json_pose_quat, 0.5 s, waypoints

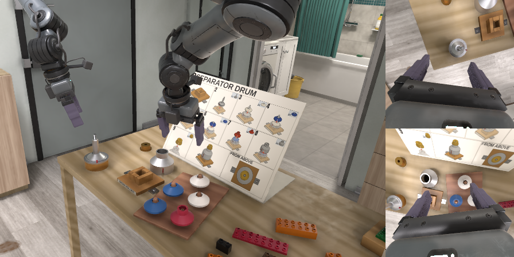R 443 -135 162, 31 12 -94, 37 -93 0, 94. L 286 166 162, 28 -13 -95, -43 -90 0, 94. Base. Camera -122 -705 537, 67 63 -40, 70 -71 6
{"right": {"position": [0.443, -0.135, 0.162], "rotation": [0.031, -0.968, -0.184, -0.166], "gripper": 0.094}, "left": {"position": [0.286, 0.166, 0.162], "rotation": [0.035, 0.963, -0.219, 0.152], "gripper": 0.094}, "base": [0.000, 0.000, 0.000]}

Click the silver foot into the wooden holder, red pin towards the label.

{"right": {"position": [0.442, -0.133, 0.162], "rotation": [0.032, -0.968, -0.184, -0.166]}, "left": {"position": [0.285, 0.167, 0.162], "rotation": [0.034, 0.963, -0.219, 0.151]}, "base": [0.035, -0.052, 0.000]}
